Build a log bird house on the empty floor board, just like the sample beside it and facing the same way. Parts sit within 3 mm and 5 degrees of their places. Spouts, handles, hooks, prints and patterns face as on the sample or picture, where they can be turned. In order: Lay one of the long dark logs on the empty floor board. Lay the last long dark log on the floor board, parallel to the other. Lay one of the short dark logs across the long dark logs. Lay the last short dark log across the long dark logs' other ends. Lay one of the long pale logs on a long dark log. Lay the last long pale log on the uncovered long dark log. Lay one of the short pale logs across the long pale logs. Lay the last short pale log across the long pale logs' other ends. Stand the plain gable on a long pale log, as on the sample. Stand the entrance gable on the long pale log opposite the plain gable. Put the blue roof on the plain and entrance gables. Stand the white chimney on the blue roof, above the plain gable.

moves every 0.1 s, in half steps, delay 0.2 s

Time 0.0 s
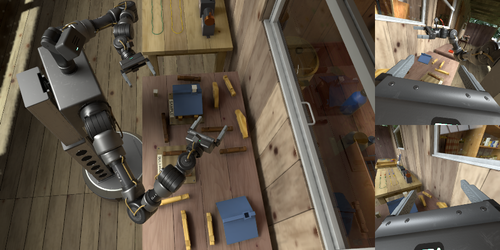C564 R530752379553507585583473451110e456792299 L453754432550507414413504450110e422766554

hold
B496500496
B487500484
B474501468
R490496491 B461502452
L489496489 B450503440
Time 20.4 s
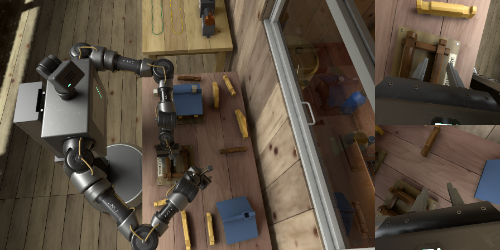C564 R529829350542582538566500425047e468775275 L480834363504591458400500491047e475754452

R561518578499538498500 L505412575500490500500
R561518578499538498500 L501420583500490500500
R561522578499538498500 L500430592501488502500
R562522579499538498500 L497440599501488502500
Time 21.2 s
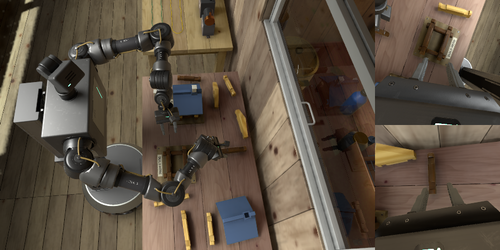C564 R556839383557582510518500402047e487780320 L481802399511591459403500475047e471734488

R517516506 L483482613501484502500e449484604
L483488613500484500500e441488605
L480494612500484500500
L479500615501484502500
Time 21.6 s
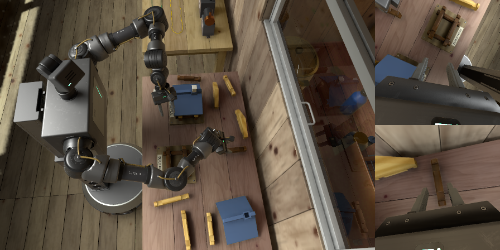C564 R560842386558581507513500401047e488781326 L478798420515591460406500466047e461731510

R500500500500502500500 L477504615501484502500
L476508614502486499500
L474512612502486499500
L474516612500484500500
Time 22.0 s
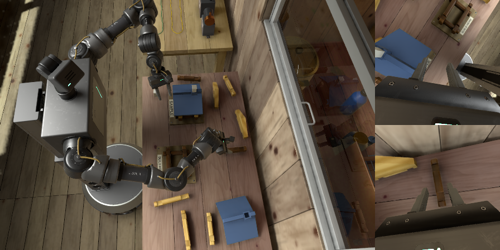C564 R560842386558581507512500401047e488781327 L473798443519591462410500455047e445734531

L474518612501484502500e391522579
L472522613501484502500e387524568
L470524609500486500500e383530559
L470528607500486500500e380530551
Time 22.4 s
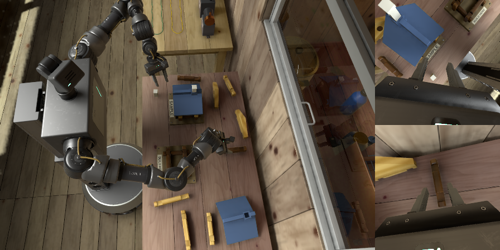C564 R560842386558581507512500401047e488781327 L468801467523591465416500446047e423739547

L468530608500484500500
L468532608502484499500
L465534607502484499500
L466538604500486500500
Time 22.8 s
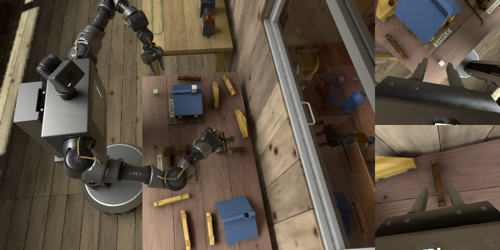C564 R560842386558581507512500401047e488781327 L462807489527590467422500437047e398746556

L466540602500486500500
L463542601502486499500
R500500500 L461544600503484501500
L459546596500484500500
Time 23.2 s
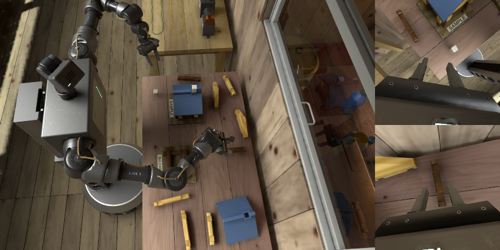C564 R560842386558581507512500401047e488781327 L455815510530590470429500430047e377750558

L457550595500486500500
L454554594502486499500
L451554585502488499500e445506491
L452550571500490500500e455508487
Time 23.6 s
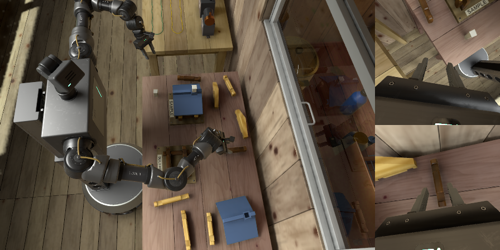C564 R560842386558581507512500401047e488781327 L445826533533591473437500422047e362751556

L459540550500492500500
L471530530
L481518513502496499500
hold
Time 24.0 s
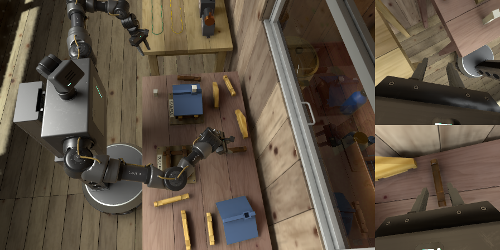C564 R560842386558581507512500401047e488781327 L437834544535590475442500419047e355752554

L499500498
hold
hold
R511514500
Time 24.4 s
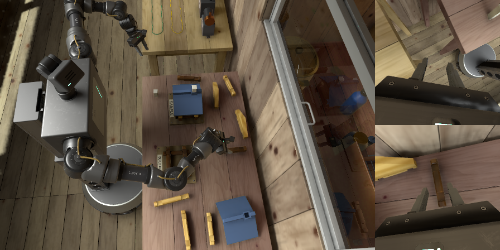C564 R560842386558581507512500401047e488781327 L436836544535590476443501418047e354752554

R520530501
R526548501
R529552502 L500500500
R524542502
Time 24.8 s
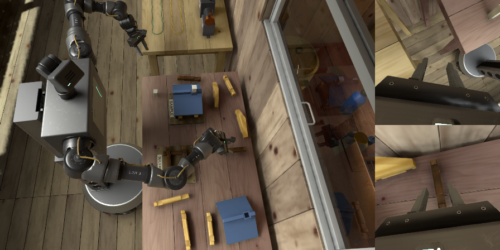C564 R563846386558581507512500401047e487782330 L436836544535591476443501418047e354752554

R515526501501500497500
R507512502
hold
hold
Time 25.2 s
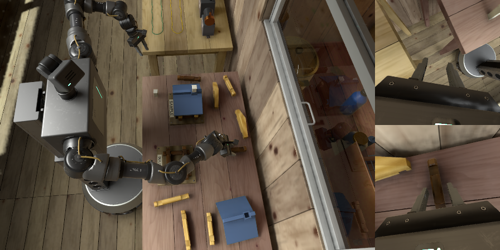C564 R567854387558581507512500401047e487784333 L436836544535591476443501418047e354752554

hold
R499500498500500500460
R499500498500500500460
R499500498500500500460
R500498500500500500471
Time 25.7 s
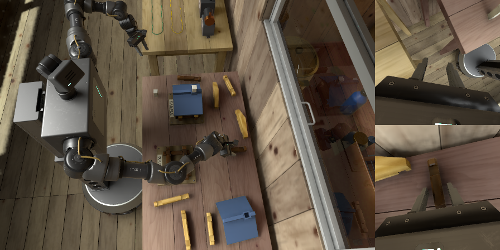C564 R567854386559581507512500401029e487784333 L436836544535591476443501418047e354752554

hold
hold
R498492501 L500500500500498500500
R498476501 L500500500500494500500
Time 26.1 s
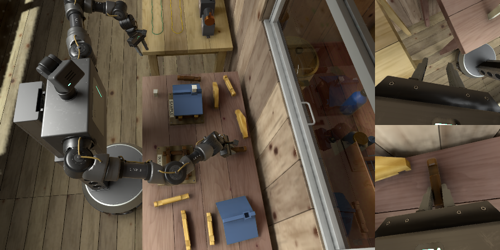C564 R567854387559581507512500401022e487784333 L436836544535591476443501418047e354752554

R484456502500498500500 L500502500500484500500
R458438507501494502500 L501502502500474500500
R428434512500490500500 L501504502500468500500
R405442514500486500500 L501504502498464501500
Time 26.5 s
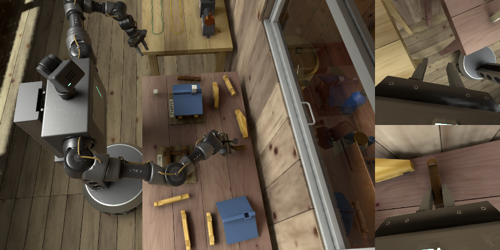C564 R564846387558581508514500401022e487782329 L436836545537591480452501413047e352752553

R391458517498484501500 L500504504498464501500
R386466519499484503500 L500504504500462500500
R386474521499484503500e505484485 L500504504500462500500
R384476520501484502500e514456491 L501504504500464500500
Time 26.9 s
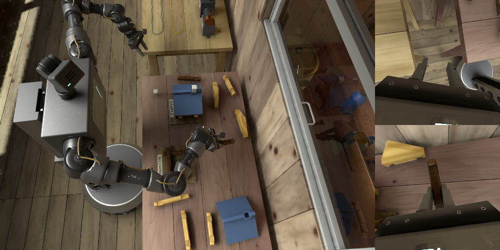C564 R543836391558581514524500403022e486782321 L436837546541591489475500403047e350752553

R381482519500484500500e520436501 L501504504500464500500
R379486520499484503500e522430518 L499504503500464500500
R379492520499484503500e520424537 L499504503500464500500
R377496520499484503500e519418557 L500504504501462502500
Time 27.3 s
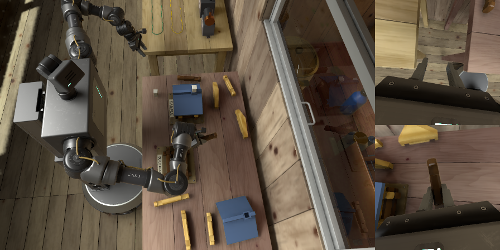C564 R519832395556580521535500406022e490772321 L436838546542591500501500400047e350752553

R385504517499484503500e513424570 L500504504501464502500
R399512516499486503500e508438578 L500504504500468500500
R421518510499490503500e504454573 L499504503500476500500
R449518506498494501500e500476558 L500502500500484500500
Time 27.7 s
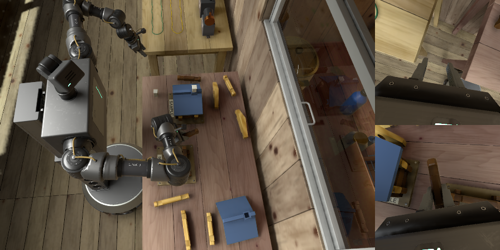C564 R495832399553580527546500411022e493757334 L436839547540591512528500404047e352753553

R474516503498496501500e499492532 L500502500500492500500
Re502496512
L500498500
hold
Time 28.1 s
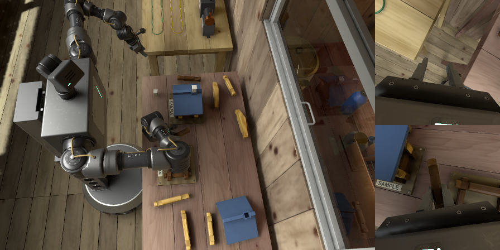C564 R490835400552581528548500412022e493754342 L436840547539591514533500406047e354752554

hold
B500500499
B501500492
B504500477
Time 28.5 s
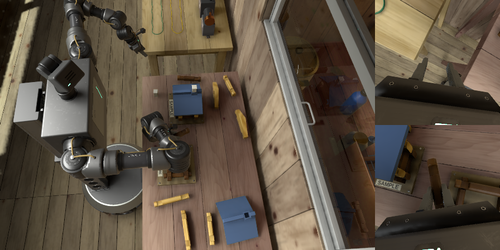C564 R490835400552581528548500412022e493754341 L436839547540591514533500406047e353752554

R501500497 L503500497 B507500460
R502502495 B509500445
B511499435
L503498497 B512499428
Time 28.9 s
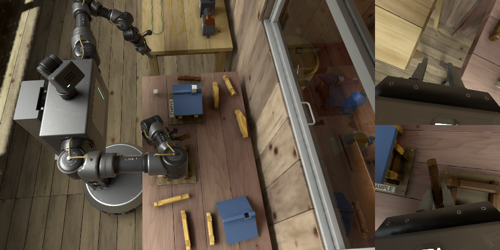C564 R492835389554581523539500408022e489754330 L453840541541591509524499403047e372752555

B512499428
B511499431
L498500501 B511499437
B509499447
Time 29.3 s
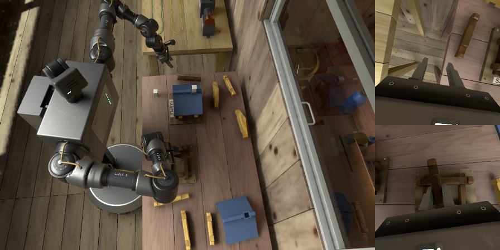C564 R493835364558581511519500402022e478754307 L487839520542591501503500400047e410752552

B507500460
L497500503 B504500477
hold
R500498504 L493498505
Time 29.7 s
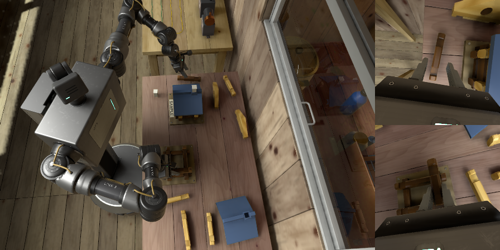C564 R491835349559581504507500400022e469754295 L504840506541591496491500400047e432752546

L497498503
hold
hold
R499500498
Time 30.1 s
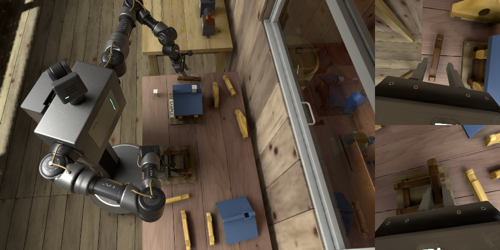C564 R491835350559581504507500400022e469754296 L503839507542591496491499400047e431752546

hold
L498500501
hold
hold
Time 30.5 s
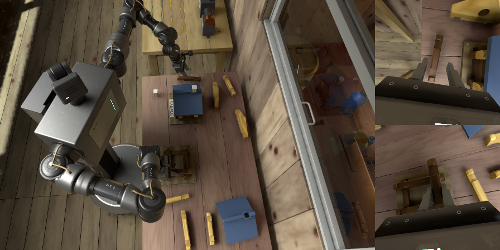C564 R491835350559581504507500400022e469754296 L503839506542591496491500400047e431752546

R501526504e503508507 L501526502500498500500
R503550507e506512515 L504552505502498499500
R502550506e504512511 L511564507502498499500
R501534502e503508503 L518560502
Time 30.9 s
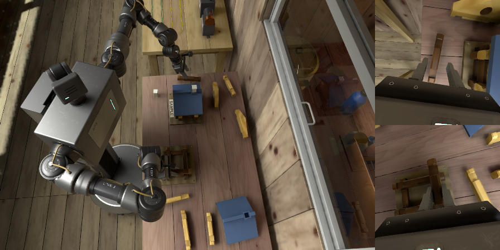C564 R491840351559581504507500400022e470755297 L504844507542591497492500400047e433753546

R500522500e500512496 L515544499
R497518499e499514496 L507526497
R497510499e500512494
R498506501e501506497
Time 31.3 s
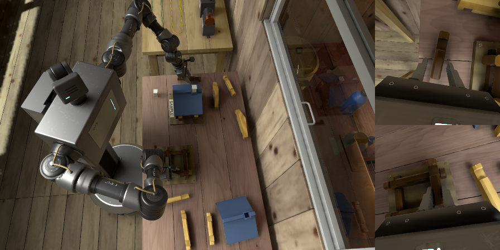C564 R491846351559581504507500400022e470758298 L506854507542591497493500400047e440754545

R500502500e500502500 L500500500
Re500500500
hold
hold
